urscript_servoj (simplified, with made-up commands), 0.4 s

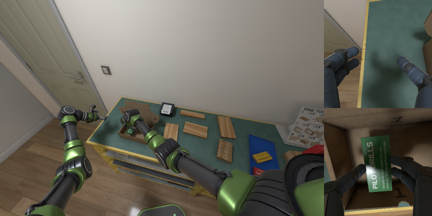R joints -31 44 45 19 -52 135, 689 150 64, 15 -8 -99, -41 -91 1, 40, tips 0 -29 145, 12 28 146, -12 29 146. L joints 23 38 65 49 -100 30, 765 361 169, 70 -17 -69, -43 -88 -21, 65, tips 0 42 145, 12 -41 146, -12 -41 147. Torso joints 682. Base. Camera 116 -9 840, 70 -11 -71, -15 -99 0
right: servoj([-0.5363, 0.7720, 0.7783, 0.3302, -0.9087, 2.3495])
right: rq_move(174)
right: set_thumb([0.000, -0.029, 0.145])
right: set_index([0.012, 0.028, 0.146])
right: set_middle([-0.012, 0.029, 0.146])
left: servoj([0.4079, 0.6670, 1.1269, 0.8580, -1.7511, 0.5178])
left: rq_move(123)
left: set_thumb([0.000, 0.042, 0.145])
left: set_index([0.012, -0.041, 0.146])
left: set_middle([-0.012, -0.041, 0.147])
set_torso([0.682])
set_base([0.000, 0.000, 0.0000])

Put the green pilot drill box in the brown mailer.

right: servoj([-0.5353, 0.8278, 0.5411, 0.3907, -0.7352, 2.2597])
right: rq_move(204)
right: set_thumb([0.000, -0.018, 0.142])
right: set_index([0.012, 0.019, 0.144])
right: set_middle([-0.012, 0.021, 0.144])
left: servoj([0.4079, 0.6663, 1.1289, 0.8583, -1.7519, 0.5183])
left: rq_move(122)
